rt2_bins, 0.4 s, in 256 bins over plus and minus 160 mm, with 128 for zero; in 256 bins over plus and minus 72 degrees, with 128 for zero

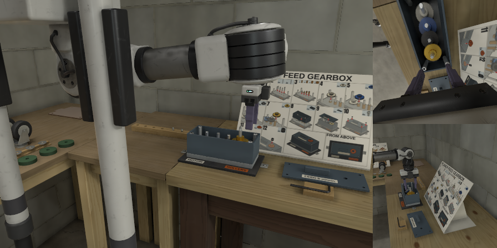R 589 -288 137, 0 1 -100, 100 1 0, 53. Base. Camera -237 -459 399, 86 41 -31, 42 -91 -1

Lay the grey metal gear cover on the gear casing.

0 125 56 103 128 128 129 176 128 128 128
